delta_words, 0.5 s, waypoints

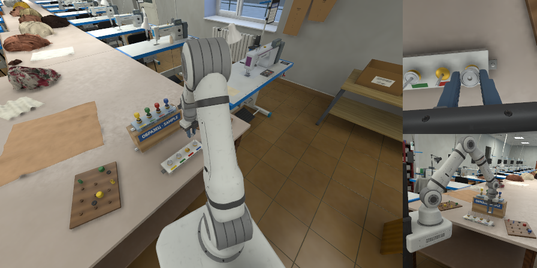R -57 623 588, 1 100 0, 71 -1 71, 27. Base. Camera 730, 0 73 69, 100 0 0

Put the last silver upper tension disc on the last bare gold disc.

R left 25 down 13 near 58 tipaway 0 close 11 B500500500
